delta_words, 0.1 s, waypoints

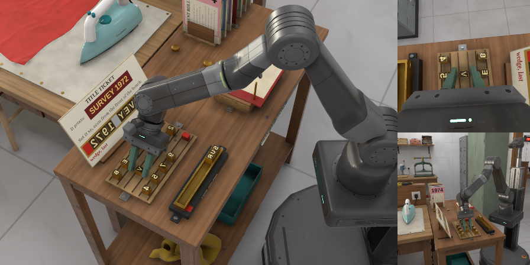R -168 1084 690, -26 85 -46, -87 0 50, 32. Base. Camera 1124, -1 80 60, 100 1 0

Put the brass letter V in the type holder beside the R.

R away 1 tipaway 0 close 18 B500499500
